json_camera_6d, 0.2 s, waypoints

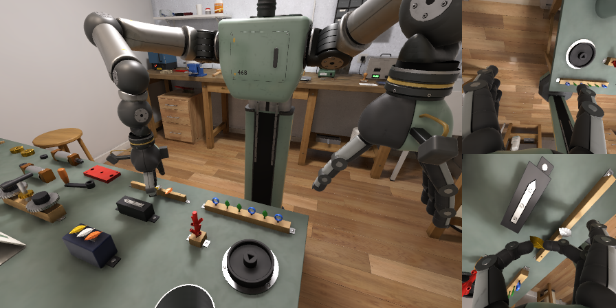R -224 104 631, 2 88 48, -27 -46 85, 13, tips 0 -18 129, 23 83 143, 0 14 130, -23 87 141. L 212 58 320, 2 87 49, -93 -17 33, 126, tips 0 76 145, 23 -74 147, 0 -74 147, -23 -74 147. Base. Camera 454, -2 -87 -49
{"right": {"position": [-0.224, 0.104, 0.631], "rotation": [-0.962, 0.151, -0.226, -0.271, -0.460, 0.846], "gripper": 0.013, "thumb": [0.000, -0.018, 0.129], "index": [0.023, 0.083, 0.143], "middle": [0.000, 0.014, 0.130], "ring": [-0.023, 0.087, 0.141]}, "left": {"position": [0.212, 0.058, 0.320], "rotation": [-0.374, 0.461, -0.805, -0.927, -0.169, 0.334], "gripper": 0.126, "thumb": [0.000, 0.076, 0.145], "index": [0.023, -0.074, 0.147], "middle": [0.000, -0.074, 0.147], "ring": [-0.023, -0.074, 0.147]}, "base": [0.000, 0.000, 0.000]}

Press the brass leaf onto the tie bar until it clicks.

{"right": {"position": [-0.266, 0.111, 0.619], "rotation": [-0.991, 0.085, -0.106, -0.134, -0.476, 0.869], "gripper": 0.000, "thumb": [0.000, -0.015, 0.127], "index": [0.023, 0.083, 0.143], "middle": [0.000, 0.009, 0.128], "ring": [-0.023, 0.091, 0.138]}, "left": {"position": [0.212, 0.058, 0.320], "rotation": [-0.374, 0.461, -0.805, -0.927, -0.169, 0.334], "gripper": 0.126, "thumb": [0.000, 0.076, 0.145], "index": [0.023, -0.074, 0.147], "middle": [0.000, -0.074, 0.147], "ring": [-0.023, -0.074, 0.147]}, "base": [0.000, 0.000, 0.000]}
